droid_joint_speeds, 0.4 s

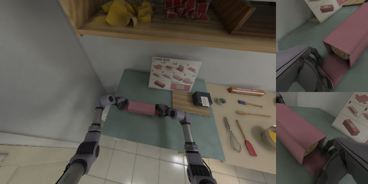R joints 10 13 82 -145 60 168, 525 -178 0, -7 25 -97, 98 18 -3, 21, tips 16 22 107, 23 72 110, 5 44 74, -11 40 66, -27 38 60. L joints 28 6 59 -149 67 145, 584 132 1, -20 -11 -97, -86 50 11, 23, tips 14 -20 109, 23 -72 110, 5 -44 74, -11 -40 66, -27 -37 60. Torso joints 566. Base. Head 0 57. Camera 231 0 787, 54 0 -84, 0 -100 0

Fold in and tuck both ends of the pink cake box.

[0.00, 0.00, 0.00, 0.00, 0.00, 0.00, 0.74, -0.002, -0.004, 0.002, 0.000, 0.002, -0.002, 0.000, 0.000, 0.000, 0.000, 0.000, 0.000, 0.000, 0.000, 0.000, -0.01, 0.00, -0.01, 0.04, -0.01, 0.02, 0.74, 0.000, 0.000, 0.000, 0.000, 0.000, 0.000, 0.000, 0.000, 0.000, 0.000, 0.000, 0.000, 0.000, 0.000, 0.000, 0.000, 0.000, 0.000, 0.000, 0.00, 0.00]
